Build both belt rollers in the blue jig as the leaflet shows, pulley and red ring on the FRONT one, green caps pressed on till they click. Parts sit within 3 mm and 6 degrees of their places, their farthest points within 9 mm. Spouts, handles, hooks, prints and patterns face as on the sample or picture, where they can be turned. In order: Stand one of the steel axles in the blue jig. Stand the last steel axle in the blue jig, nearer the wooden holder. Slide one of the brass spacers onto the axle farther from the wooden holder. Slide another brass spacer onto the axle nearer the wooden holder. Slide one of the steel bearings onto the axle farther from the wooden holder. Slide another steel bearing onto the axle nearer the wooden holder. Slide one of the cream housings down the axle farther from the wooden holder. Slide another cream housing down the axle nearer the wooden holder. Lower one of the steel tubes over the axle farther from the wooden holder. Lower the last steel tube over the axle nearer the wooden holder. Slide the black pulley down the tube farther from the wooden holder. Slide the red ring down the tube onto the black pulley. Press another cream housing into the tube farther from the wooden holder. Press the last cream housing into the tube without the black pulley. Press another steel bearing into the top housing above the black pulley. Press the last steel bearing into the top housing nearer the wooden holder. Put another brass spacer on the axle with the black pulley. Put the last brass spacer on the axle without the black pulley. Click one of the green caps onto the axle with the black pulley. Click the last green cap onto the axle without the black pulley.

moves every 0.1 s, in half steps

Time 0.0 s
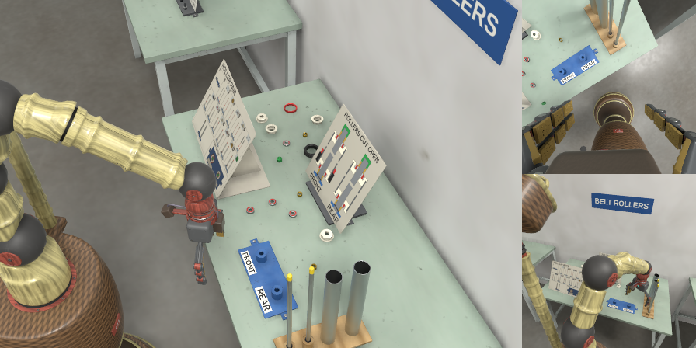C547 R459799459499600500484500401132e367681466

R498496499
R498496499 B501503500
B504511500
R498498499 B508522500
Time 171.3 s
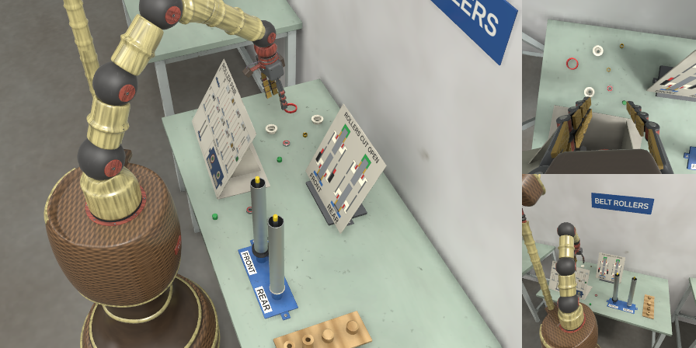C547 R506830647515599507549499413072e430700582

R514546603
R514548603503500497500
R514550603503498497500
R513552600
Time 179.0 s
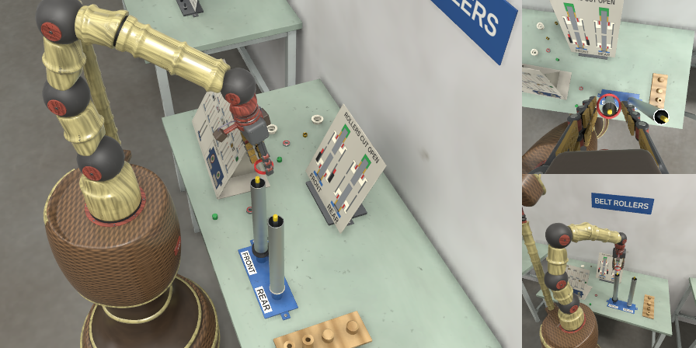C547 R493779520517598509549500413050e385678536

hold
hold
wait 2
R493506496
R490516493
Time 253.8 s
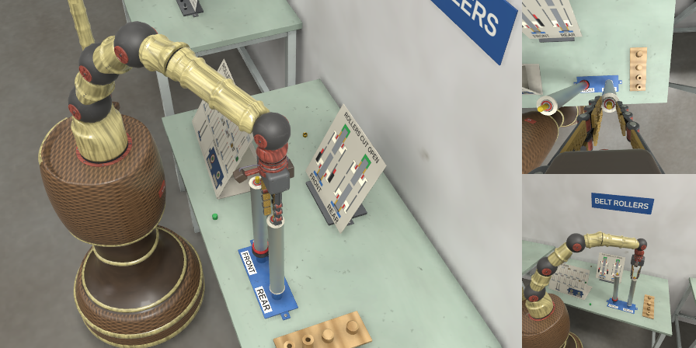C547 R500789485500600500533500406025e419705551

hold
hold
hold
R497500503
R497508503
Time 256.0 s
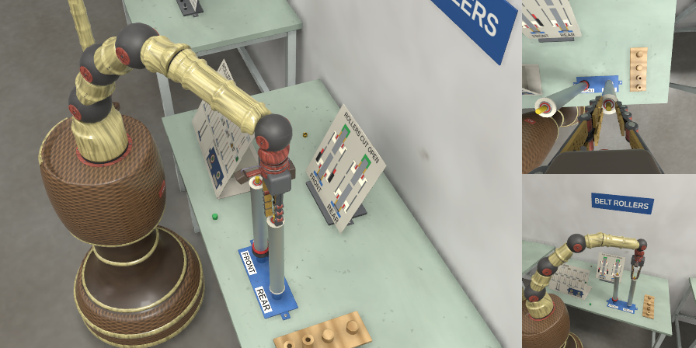C547 R501788485500600500533500406031e419706551

R502406540
R507424573
R516450597
R521482607
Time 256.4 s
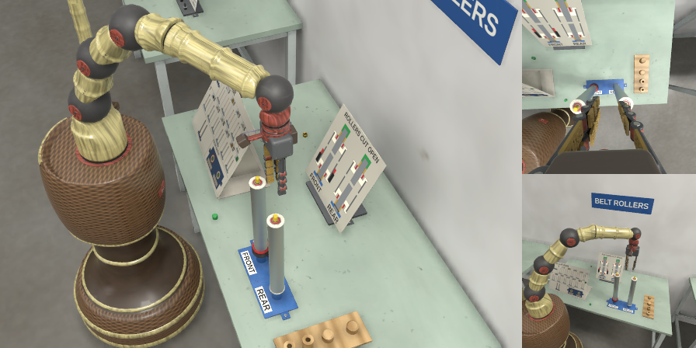C547 R503774501501600499533499406038e416699560

R520504611
R516522610
R514530609
R513538607
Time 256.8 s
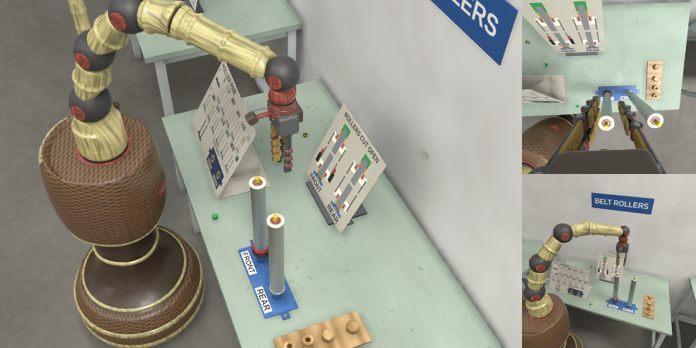C547 R507780524501600499533499406038e414694571

R514542605502500501500
R514546603
R514548603
R513550600
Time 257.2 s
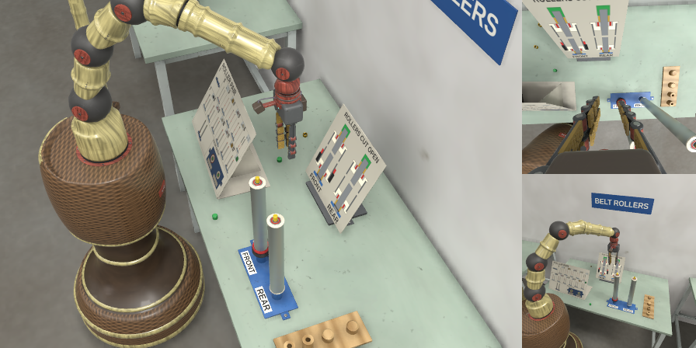C547 R511790547500600499533499406038e414693579

R511550600
R511552598
R511552598
R512554596
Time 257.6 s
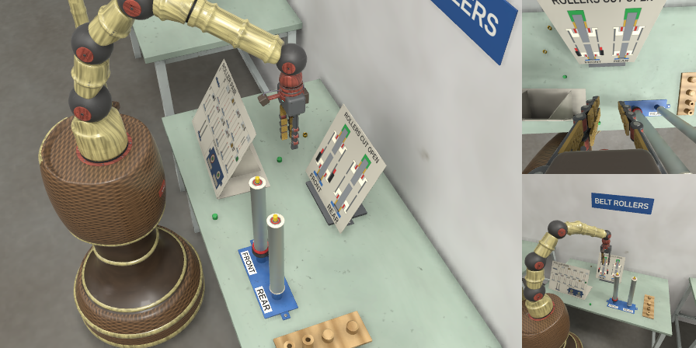C547 R514802568500600499533499406038e417695586

R512554596
R512554596
R512552596
R512554596
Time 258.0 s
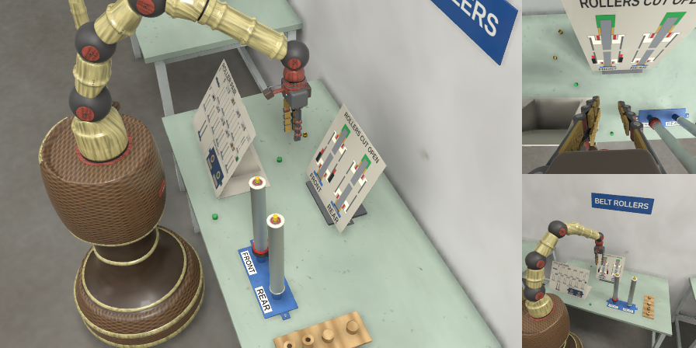C547 R517814589500600499533499406038e422698594

R512556596
R513554594503500499500
R513554594
R513556594
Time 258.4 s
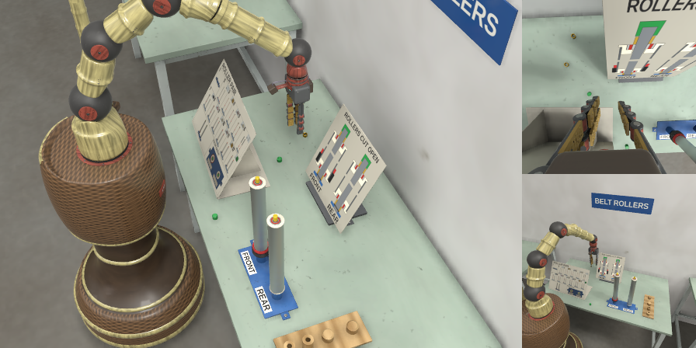C547 R520827610500600499533499405038e428703602

R513558594
R513558594
R513558592
R514560590
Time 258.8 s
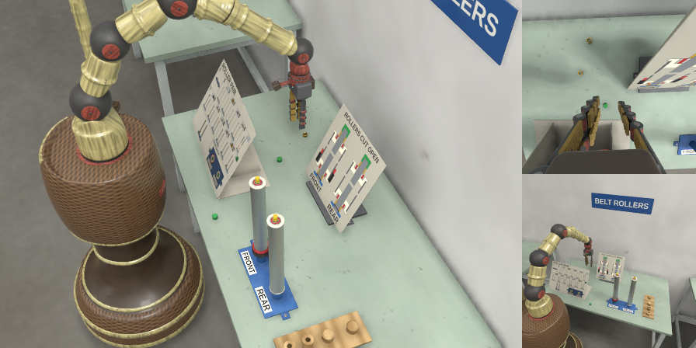C547 R524841630500600499533499405038e436712612

R514562588
R515564586
R516568584
R517572579
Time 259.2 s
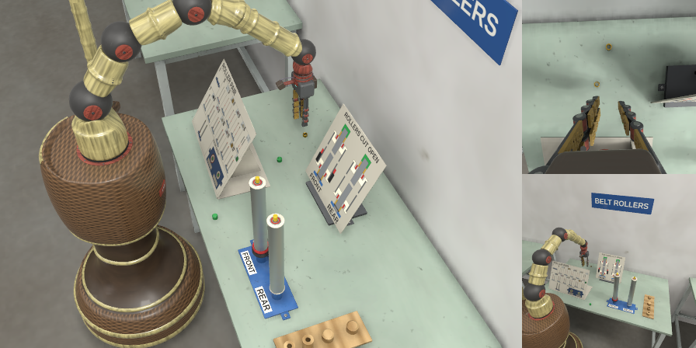C547 R527853647500600499533499405038e444723623

R518576570
R516568549
R512556529
R507532511
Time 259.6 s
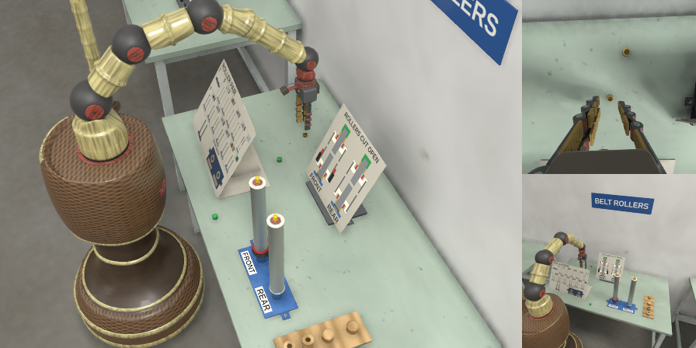C547 R530869659500600499533499406038e450736630

R503512503
hold
hold
hold
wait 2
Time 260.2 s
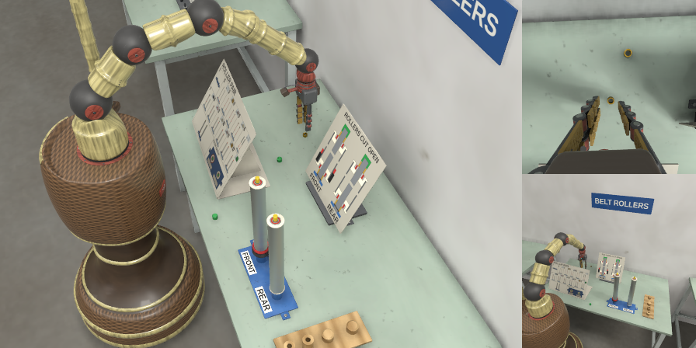C547 R531871659501600500533499406038e451738631

R498496493
hold
hold
hold
R497504495
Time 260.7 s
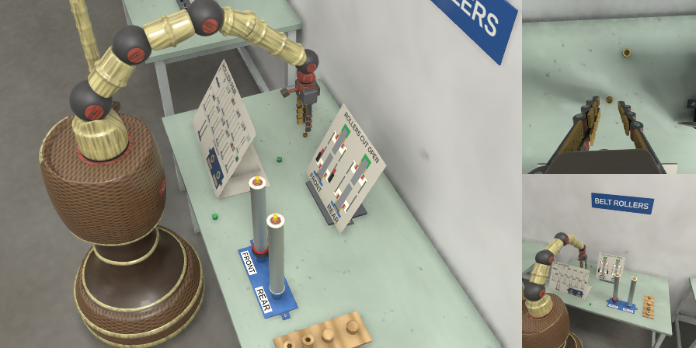C547 R531871658501600500533499406038e451738630

R499516491
R499532489
R499542491500500500487
R497538495
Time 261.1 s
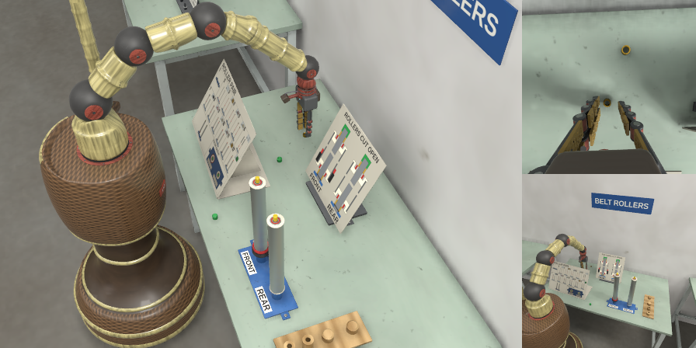C547 R531878657500600499533499405038e453742630

R499524497
hold
R496500499
hold
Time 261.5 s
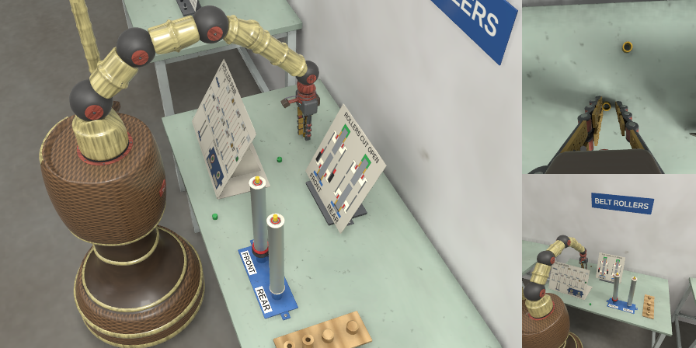C547 R531881657500600499533499405025e454744630

R498496499500500500483
R499496497
hold
hold
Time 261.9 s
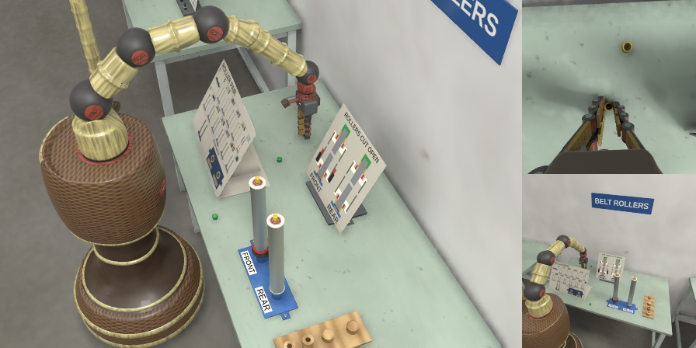C547 R531881657500600499533499405016e454744630

hold
hold
hold
hold
R498484499
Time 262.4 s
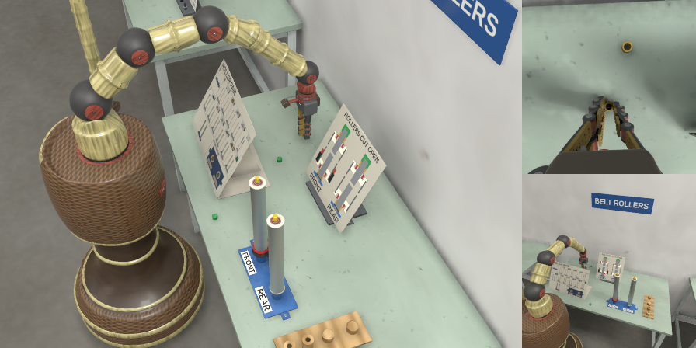C547 R531881657500600499533499405016e454744630

R496468499
R497440491
R491420481
R488404463
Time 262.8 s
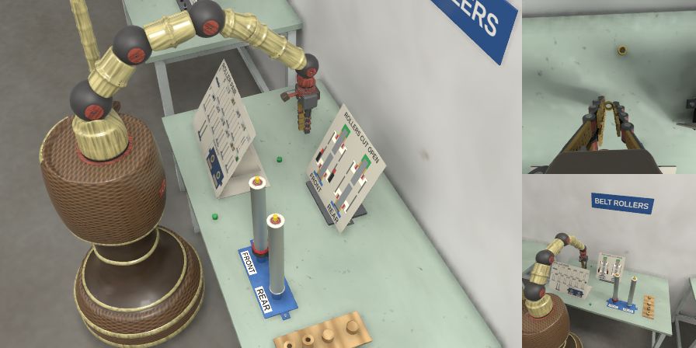C547 R531871655501600499533499406016e451736628

R483406447
R483410434
R481414427
R478418422
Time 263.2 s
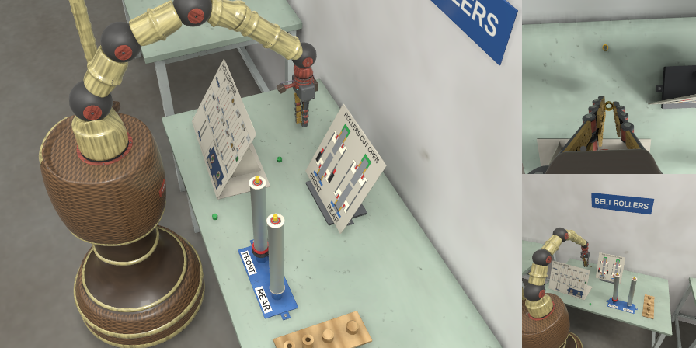C547 R527852642501600500533500406016e443722620

R476422421
R475424419
R477424418
R476426417
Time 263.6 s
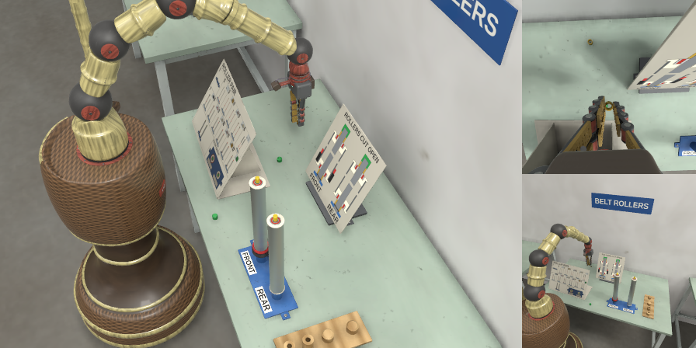C547 R523836625501600500533500406016e434710611

R476426417
R476426415
R478424416
R477424418
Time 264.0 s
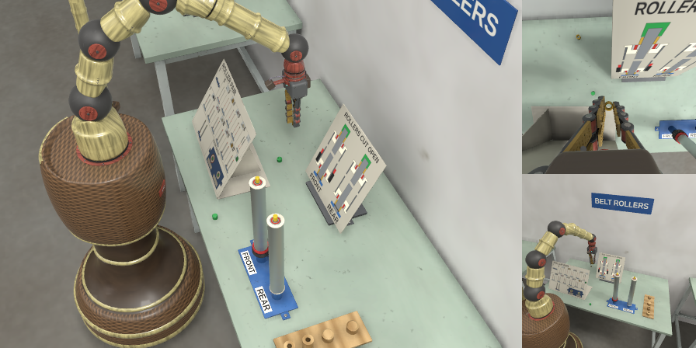C547 R518823610501600500533500406016e425701602

R477424418
R476424417
R476424417
R478426416
